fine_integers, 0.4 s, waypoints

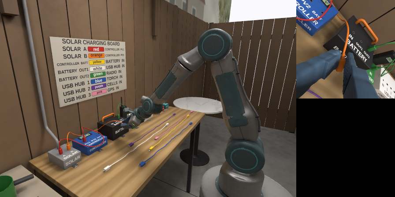R 627 84 114, 81 3 -58, 37 -80 47, 11. Base. Camera -72 662 513, 64 -72 -27, -74 -67 0
62694,8365,11376,24432,8323,12717,1145,0,0,0

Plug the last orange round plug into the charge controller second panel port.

64816,17577,13112,24003,3838,17386,0,3,25,2
